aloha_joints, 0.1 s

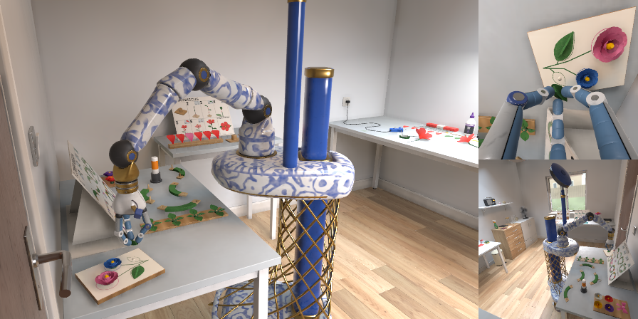R joints -52 58 3 74 -3 47 49, 401 459 77, 1 0 -100, 99 11 1, 14, tips 0 -16 146, 13 7 147, -13 7 146. Torso joints 594. Base. Camera 30 1330 595, 7 -95 -30, -100 -7 0
[-0.904, 1.020, 0.049, 1.289, -0.059, 0.828, 0.861, 0.10, 0.000, -0.016, 0.146, 0.013, 0.007, 0.147, -0.013, 0.007, 0.146, 0.594, 0.000, 0.000, 0.000]

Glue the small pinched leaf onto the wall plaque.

[-0.906, 1.030, 0.047, 1.289, -0.059, 0.816, 0.863, 0.07, 0.000, -0.014, 0.146, 0.011, 0.006, 0.146, -0.011, 0.006, 0.146, 0.594, 0.000, 0.000, 0.000]
